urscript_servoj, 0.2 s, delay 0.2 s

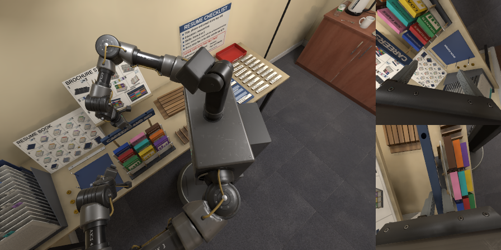R joints 107 22 -123 105 -70 20 137, 465 -227 309, -23 -13 -97, -51 86 0, 17. L joints 93 32 -97 117 -54 -17 148, 532 74 356, 34 -45 -83, 44 85 -28, 98. Torso joints 920. Base. Camera 158 306 1184, -3 -49 -87, -99 12 -3
servoj([1.8685, 0.3792, -2.1514, 1.8244, -1.2293, 0.3551, 2.3962]) # right
rq_move(215) # right
servoj([1.6299, 0.5511, -1.6990, 2.0421, -0.9434, -0.3045, 2.5762]) # left
rq_move(29) # left
set_torso([0.920])
set_base([0.000, 0.000, 0.0000])

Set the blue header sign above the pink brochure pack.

servoj([1.8285, 0.3731, -2.1593, 1.8078, -1.2144, 0.3202, 2.3929]) # right
rq_move(235) # right
set_base([0.000, 0.000, 0.0002])
